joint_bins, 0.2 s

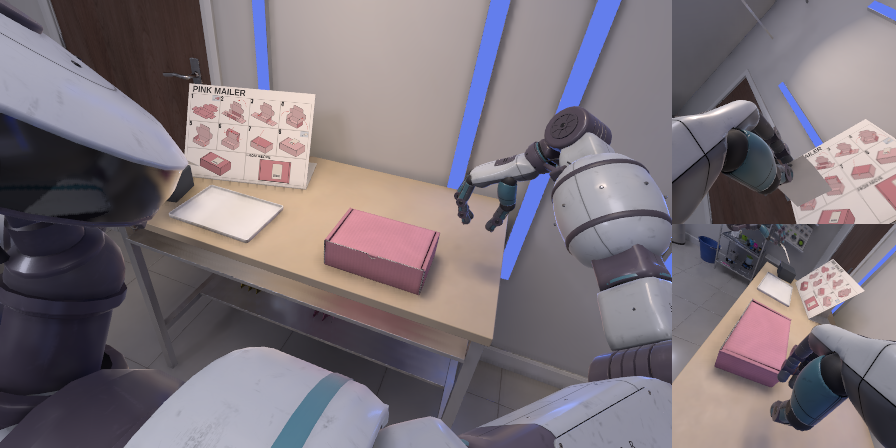R joints 99 43 -44 76 95 -91 -51, 833 -281 964, -1 0 -100, 19 98 0, 31, tips 22 32 154, 30 84 155, 6 84 155. L joints 120 91 -113 126 -51 -60 127, 703 486 998, 92 16 -36, -36 -6 -93, 0, tips 22 -50 153, 30 -66 154, 6 -67 154. Torso joints 352. Base. Camera 43 -249 1445, 76 30 -58, 39 -92 4

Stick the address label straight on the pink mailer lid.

128 128 128 127 128 128 128 66 128 128 128 128 128 128 128 128 128 123 112 133 135 138 114 114 0 128 128 128 128 128 128 128 128 128 128 128 128 128
